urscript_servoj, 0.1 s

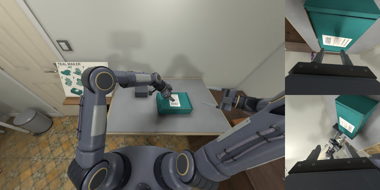R joints 16 15 -45 102 63 91 -9, 405 -377 1153, 59 74 -33, -61 14 -78, 79. L joints -28 53 11 80 17 35 111, 477 -215 1050, 1 -67 -74, 100 2 0, 53. Torso joints 578. Base. Head 0 50. Camera 49 -3 1586, 64 0 -77, 0 -100 0
servoj([0.2709, 0.2593, -0.7822, 1.7748, 1.0975, 1.5947, -0.1578]) # right
rq_move(71) # right
servoj([-0.4801, 0.9300, 0.1856, 1.3977, 0.2890, 0.6150, 1.9376]) # left
rq_move(131) # left
set_torso([0.578])
set_base([0.000, 0.000, 0.0000])
set_head([0.0001, 0.8786])

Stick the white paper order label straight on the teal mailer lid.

servoj([-0.4124, 0.8861, 0.1760, 1.3197, 0.2796, 0.7570, 1.9062]) # left
rq_move(95) # left
set_base([0.000, 0.000, -0.0001])
